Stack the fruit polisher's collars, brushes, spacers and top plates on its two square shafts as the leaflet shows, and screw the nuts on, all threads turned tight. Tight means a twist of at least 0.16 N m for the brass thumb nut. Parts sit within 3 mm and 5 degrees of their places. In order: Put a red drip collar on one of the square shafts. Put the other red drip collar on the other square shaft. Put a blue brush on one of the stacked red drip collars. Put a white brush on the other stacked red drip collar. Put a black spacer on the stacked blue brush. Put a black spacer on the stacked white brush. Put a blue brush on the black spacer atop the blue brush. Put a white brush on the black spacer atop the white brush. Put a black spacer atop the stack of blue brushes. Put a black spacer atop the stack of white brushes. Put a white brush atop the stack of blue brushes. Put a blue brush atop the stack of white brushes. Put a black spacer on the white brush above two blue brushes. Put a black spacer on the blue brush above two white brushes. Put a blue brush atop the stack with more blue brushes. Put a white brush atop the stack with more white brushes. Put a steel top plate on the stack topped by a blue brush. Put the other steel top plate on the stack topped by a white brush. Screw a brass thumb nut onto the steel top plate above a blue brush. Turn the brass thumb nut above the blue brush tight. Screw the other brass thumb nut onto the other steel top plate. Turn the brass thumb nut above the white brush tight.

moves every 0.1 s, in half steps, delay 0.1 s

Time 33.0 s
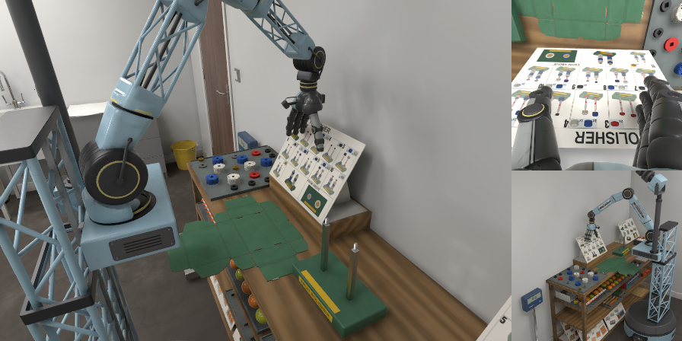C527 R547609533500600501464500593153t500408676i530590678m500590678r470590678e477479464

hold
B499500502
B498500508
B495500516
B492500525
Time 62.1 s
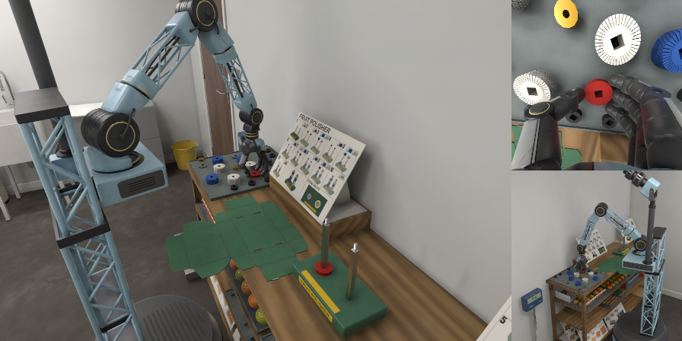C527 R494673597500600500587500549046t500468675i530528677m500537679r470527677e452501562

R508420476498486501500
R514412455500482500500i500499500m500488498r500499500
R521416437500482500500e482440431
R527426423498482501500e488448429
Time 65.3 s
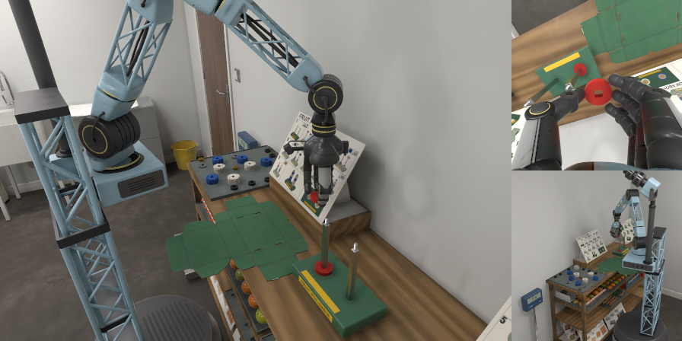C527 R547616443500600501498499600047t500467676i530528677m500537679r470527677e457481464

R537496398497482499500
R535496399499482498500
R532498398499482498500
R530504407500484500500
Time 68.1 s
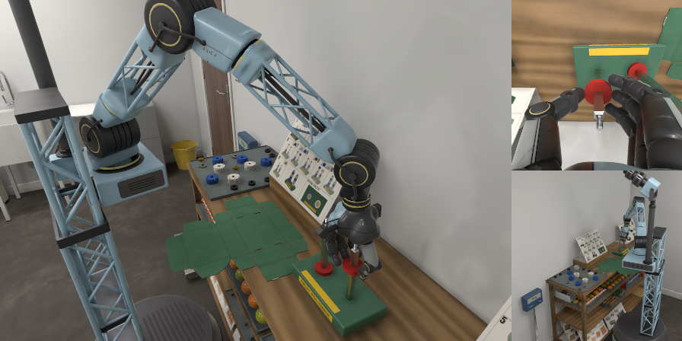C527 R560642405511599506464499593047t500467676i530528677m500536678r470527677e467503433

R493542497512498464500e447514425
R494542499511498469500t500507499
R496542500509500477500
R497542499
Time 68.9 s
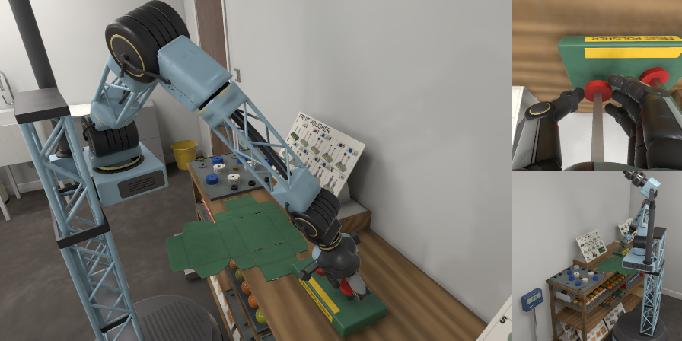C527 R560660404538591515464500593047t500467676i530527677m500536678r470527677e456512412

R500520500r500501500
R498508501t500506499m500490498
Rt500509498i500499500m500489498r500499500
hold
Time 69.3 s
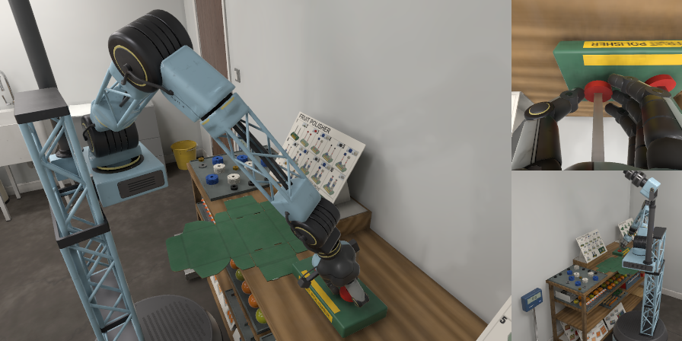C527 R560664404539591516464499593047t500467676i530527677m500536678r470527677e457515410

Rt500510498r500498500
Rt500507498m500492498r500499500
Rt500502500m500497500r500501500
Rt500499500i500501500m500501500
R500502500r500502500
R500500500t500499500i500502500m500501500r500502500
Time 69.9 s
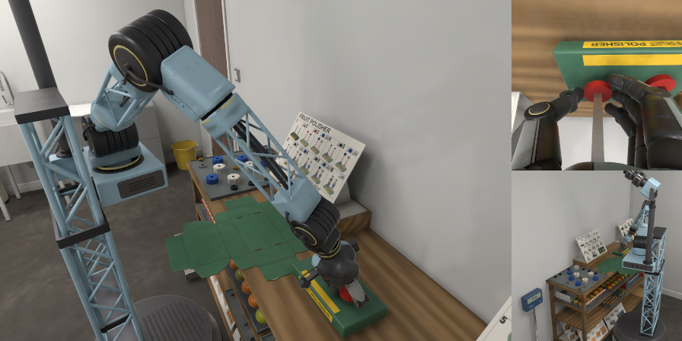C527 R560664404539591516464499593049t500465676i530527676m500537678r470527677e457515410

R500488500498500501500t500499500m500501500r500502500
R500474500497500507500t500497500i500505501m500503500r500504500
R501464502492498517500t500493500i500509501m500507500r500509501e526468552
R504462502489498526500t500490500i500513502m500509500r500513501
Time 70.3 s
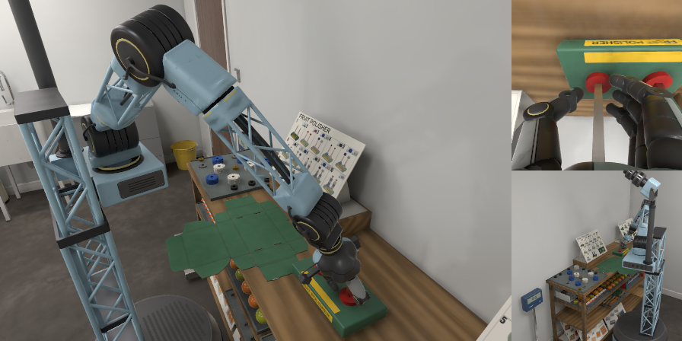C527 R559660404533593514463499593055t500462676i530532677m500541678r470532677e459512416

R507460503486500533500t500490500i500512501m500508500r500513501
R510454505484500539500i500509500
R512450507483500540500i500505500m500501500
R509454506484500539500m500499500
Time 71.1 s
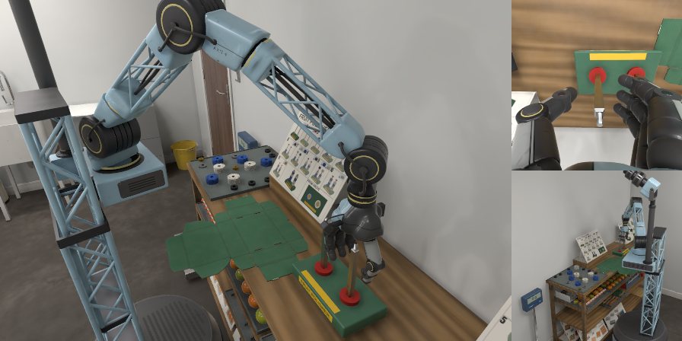C527 R560638404500600501463500593070t500453676i530545678m500546678r470545678e472504440

R483408530
R466428558
R449454580
R444472591500498500500
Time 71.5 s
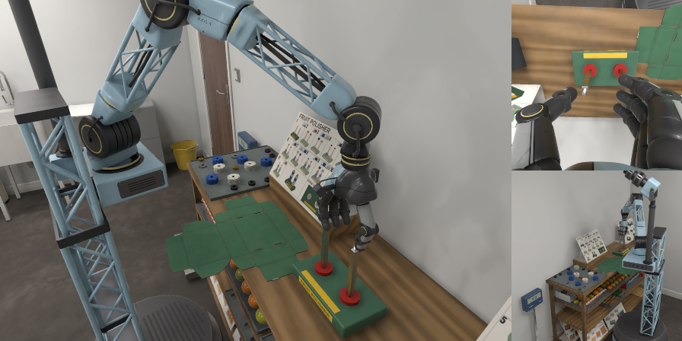C527 R553619415500600500463500593070t500453676i530545678m500546678r470545678e461489449

R441488593
R439496594501498502500
R440502596
R442506595
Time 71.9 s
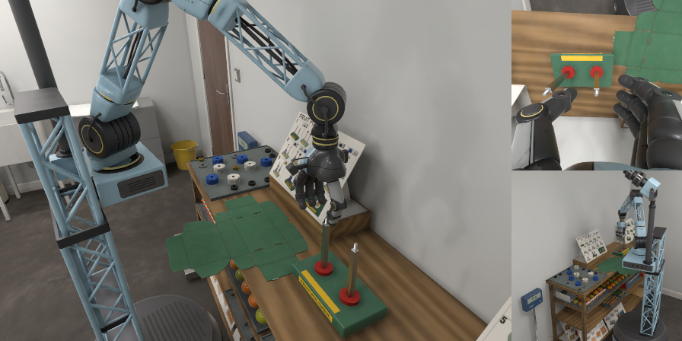C527 R542618432501600500462501592070t500453676i530545678m500546678r470545678e454480457

R442508595501498502500
R442510595
R441512593
R441514593
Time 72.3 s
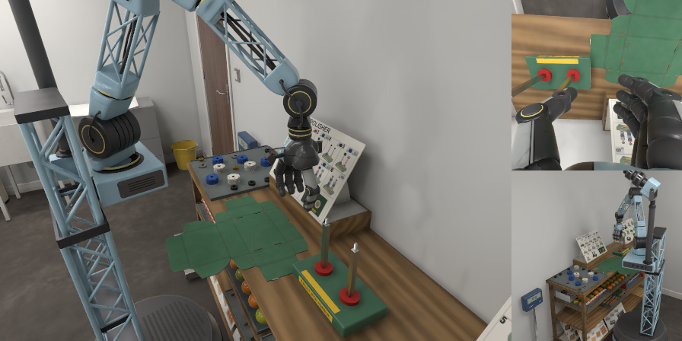C527 R530620453500600500461500592070t500453676i530545678m500546678r470545678e446473467

R441514593501498502500
R441516593
R441518593
R444518593501498502500
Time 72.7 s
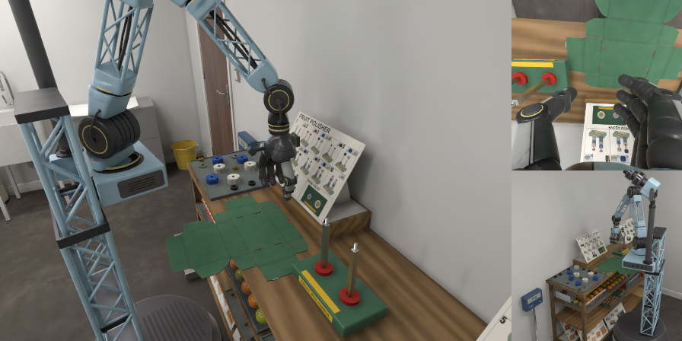C527 R517623472500600500460500592070t500453676i530545678m500546678r470545678e440469475

R444520593
R444520593
R441520593500498500500
R443522592
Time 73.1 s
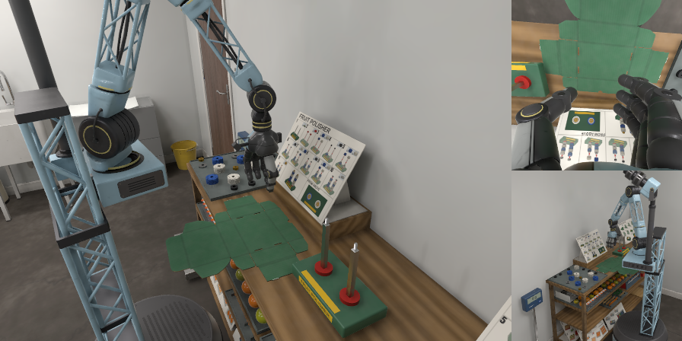C527 R505628492500600500460500592070t500453676i530545678m500546678r470545678e436466483

R443522592
R443524592503498501500
R443524592
R443524592
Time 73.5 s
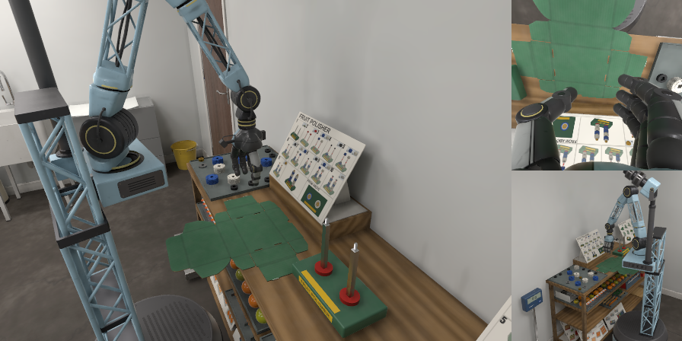C527 R492633512500600500459500591070t500453676i530545678m500546678r470545678e434465492

R443526592501498502500
R444526591
R444528591500498500500
R443528589
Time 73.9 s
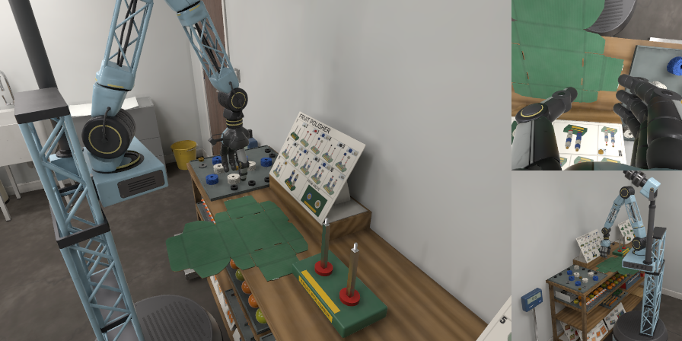C527 R480638531500600500458500591070t500453676i530545678m500546678r470545678e435466501

R443528589
R445528588503498501500
R447530587
R445532585
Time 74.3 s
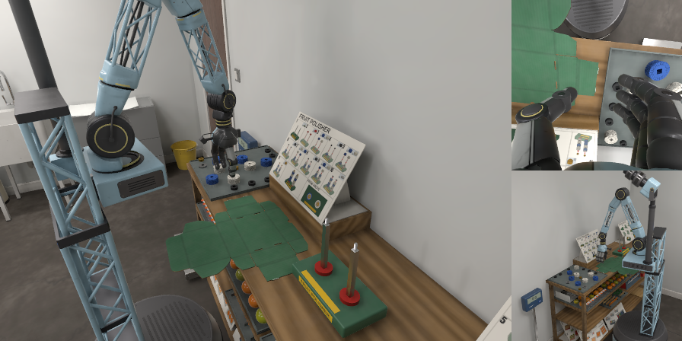C527 R468644550500600499457500590070t500453676i530545678m500546678r470545678e436468515

R448532586500498500500
R447534584e489524583
R447536584e486528585
R447540584503498501500e486530585
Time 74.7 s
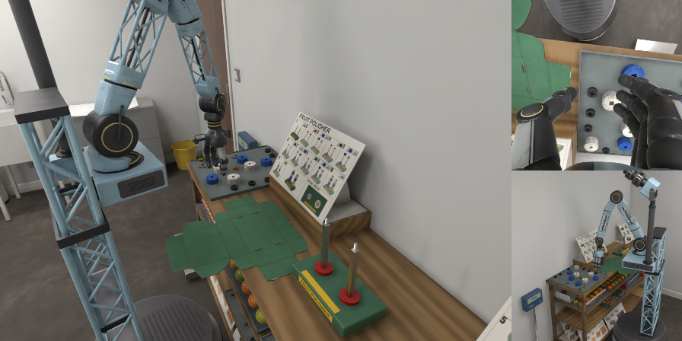C527 R457652568500600499456501590070t500453676i530545678m500546678r470545678e436473532

R451544579e488534584
R457546570e489538579
R467542552e492536565
R481534529e498528544
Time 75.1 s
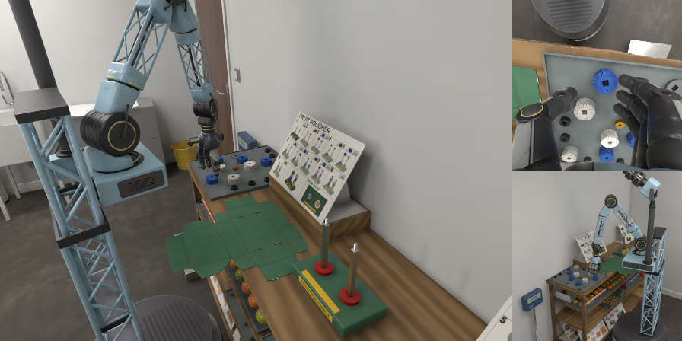C527 R447661584500600500455500589070t500453676i530545678m500546678r470545678e433481551

R490522511e504518524
R499510503e504508509
Re503502501
R500500500
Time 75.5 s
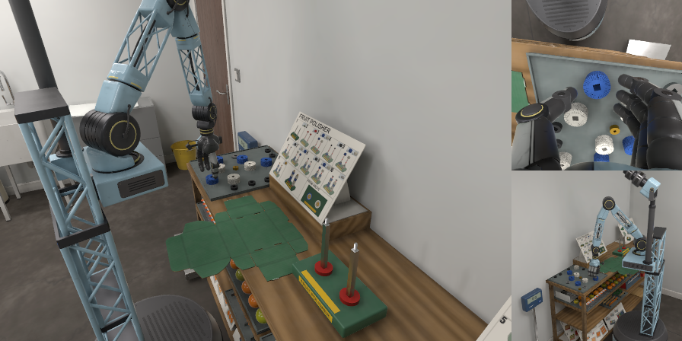C527 R445665587500600500455500590070t500453676i530545678m500546678r470545678e432485557

hold
R499504498
R499514498
R497526499
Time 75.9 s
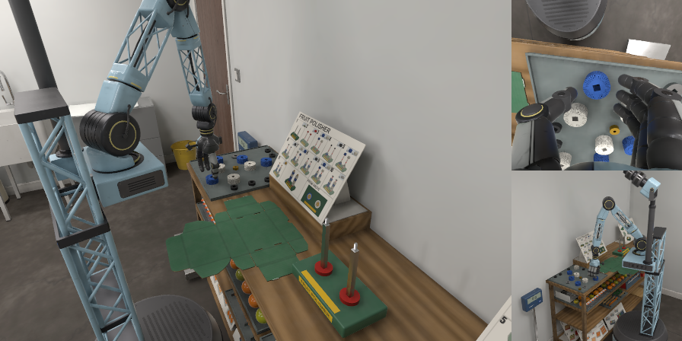C527 R445666587500600500455500589070t500453676i530545678m500546678r470545678e433485558

R497534499
R499534498
R499524498
R500512500
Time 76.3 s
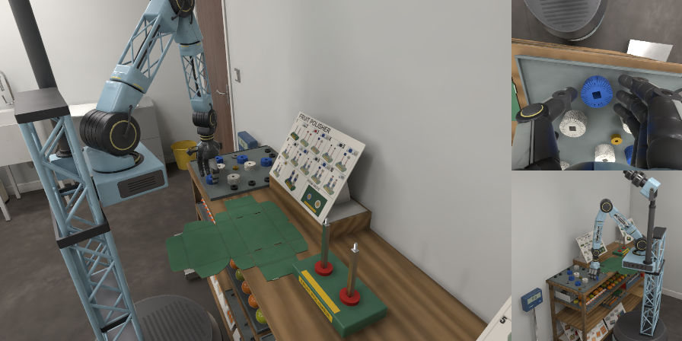C527 R444673587499600500455500589070t500453676i530545678m500546678r470545678e435490563

R500504500
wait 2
Rt500502500i500499500m500498500r500498500
Rt500505500i500495500m500495500r500495500
Rt500508500i500492500m500492500r500492500
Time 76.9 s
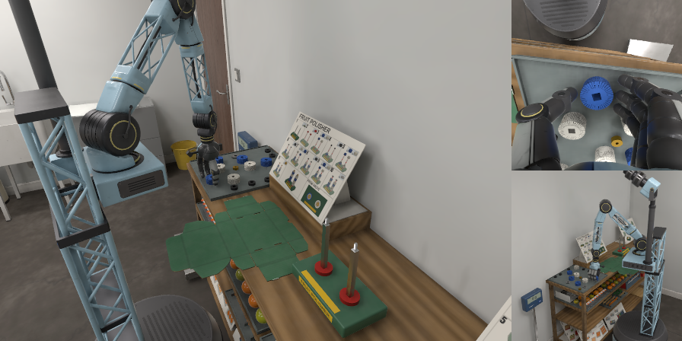C527 R444674587500600500455500589069t500453676i530544678m500545679r470544678e435491564

Rt500511500i500489500m500490500r500495500
Rt500505500i500495500m500494500r500495500
Rt500506500i500495500m500494500r500494500
Rt500503499i500500499m500497499r500498500
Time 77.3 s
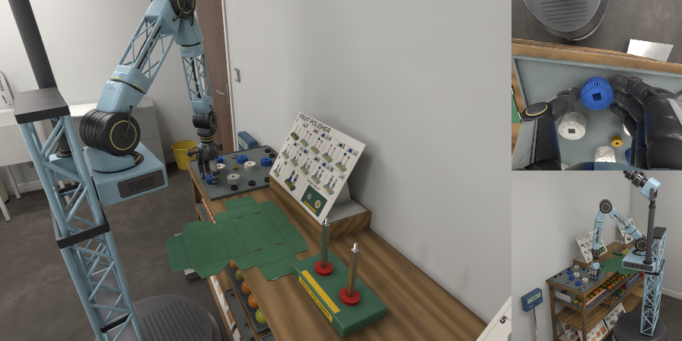C527 R444674587500600500455500589054t500461676i530535678m500538679r470536678e435491564

Rt500507498i500498499m500496498r500498499
Rt500510497i500498499m500494498r500498499
R502486499t500509498
R505472492t500509499i500497500m500490499r500497500
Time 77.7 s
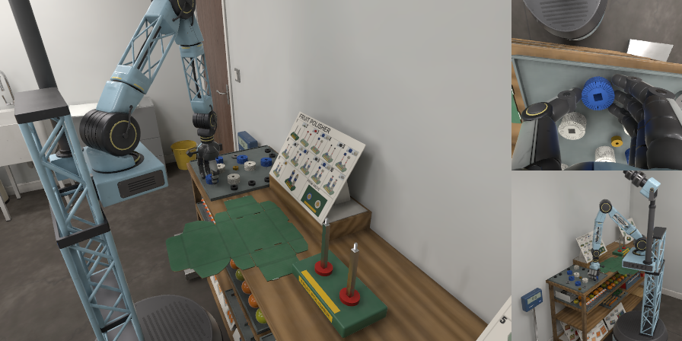C527 R444673587500600500455500589053t500464675i530533677m500539678r470533678e435491563

R520460468t500508499i500497500
R539454439500504500500m500488498r500497499
R552454419500506500500t500508498i500497500m500486498r500497499
R558456413500506500500
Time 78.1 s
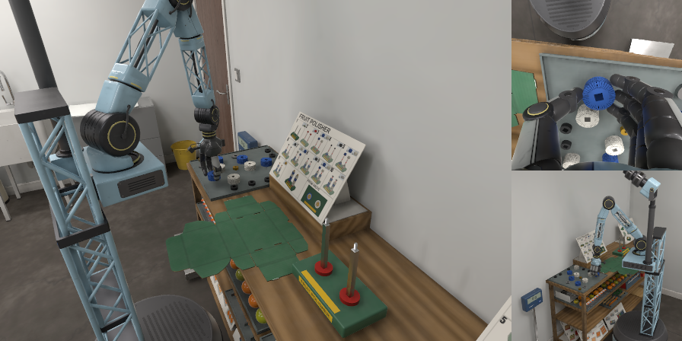C527 R450665578500600500457500590052t500465676i530530677m500540679r470531677e436485554

R558460413498504501500t500507498i500499500m500489498r500499500
R558464413498504501500t500505499i500501501m500490499r500501501
R559464410498506501500i500502500e506472427
R559464410500506500500t500504499e493472438
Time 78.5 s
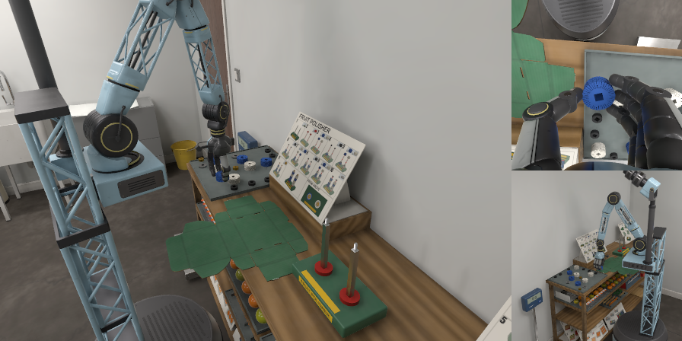C527 R464655557500600500461500592052t500465676i530530678m500540679r470530677e442476531

R556464414499506498500i500501500m500491498r500501500
R558466413
R560466412498504501500m500489498
R559466410498506501500t500507499i500499500m500489498r500499500
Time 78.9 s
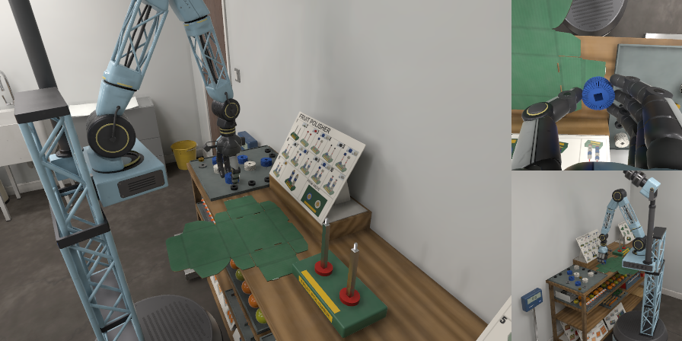C527 R475649541500600500463500593053t500464676i530531677m500539679r470531678e441472520

R560466409500506500500t500508499m500488498
R560466409499506498500i500498500
R560466409499506498500i500499500m500490499
R560468409498506501500t500506499
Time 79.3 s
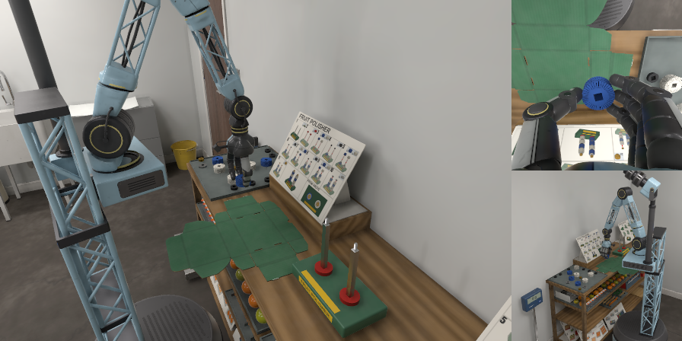C527 R488642521500600501467500594052t500464676i530529677m500539679r470530678e441469504

R560468409498506501500t500504499i500501500m500491498r500501500
R562468408t500503499i500502500m500491498r500502500
R560468409499504498500t500502499i500503500m500492498
R560468409499506498500m500492498
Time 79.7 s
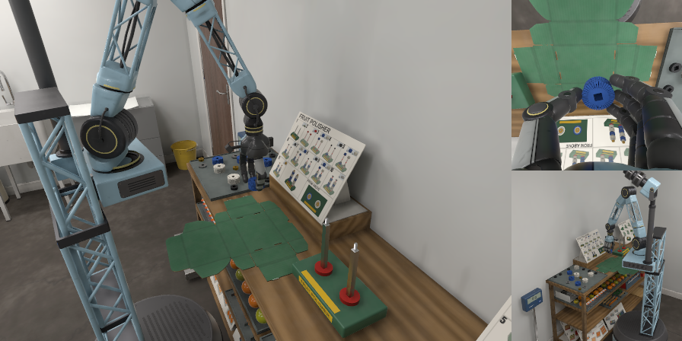C527 R503634499500600501471499596053t500463676i530531677m500539679r470532678e440468490

R562468408499506498500t500506499i500499500m500490498r500499500e506504472
R562470408498506501500t500510498i500497500m500489498r500497500e510506475
R560470409498506501500t500511498
R560470409500506500500
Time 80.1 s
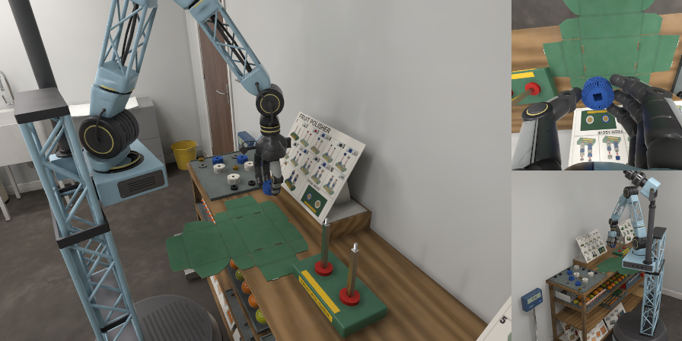C527 R514628482499600500475500597052t500463676i530530677m500538678r470530678e442468485

R562470408499506498500t500508499m500490499
R562472408499506498500t500506499i500501500m500491499r500501500
R562472408499506498500t500504499i500502500r500502500
R561472406499506498500t500503499i500503500m500492498r500503500
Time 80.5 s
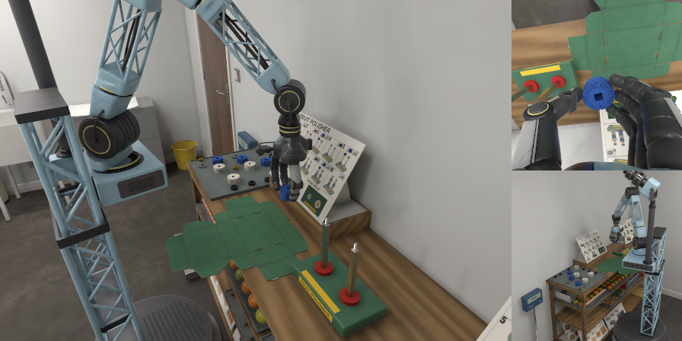C527 R529621460500600501479499598052t500464676i530530677m500540679r470530678e447472476

R559474407498504501500t500502499
R562476408498504501500m500491498
R558482413499506498500t500506499i500499500m500490498r500499500
R552486419t500510498i500497499m500489498r500497499
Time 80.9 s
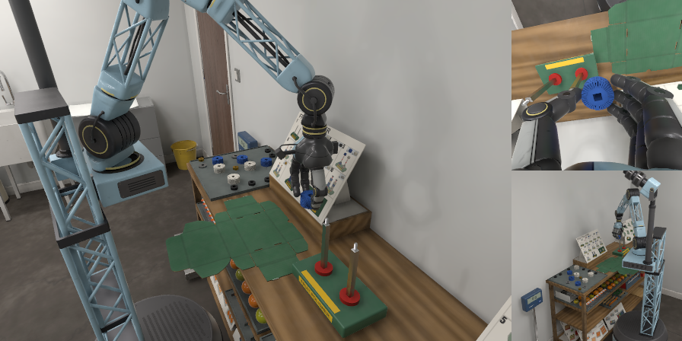C527 R541616443499600500482499598053t500462676i530532677m500538678r470532678e452476470

R538494440499502498500t500511498
R524504463i500498500
R511508484t500509498
R504504495t500508498m500490498
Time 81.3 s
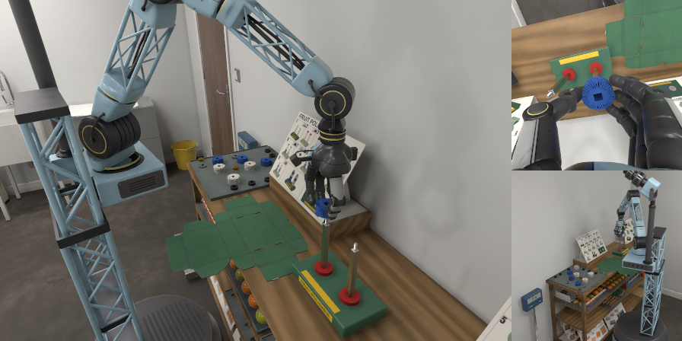C527 R548616431500600501484499599052t500464676i530529677m500539678r470529677e458481463

Rt500507498i500501500r500501500
Rt500506499m500491499r500501501
Rt500505499
R499506498500502500500m500490498
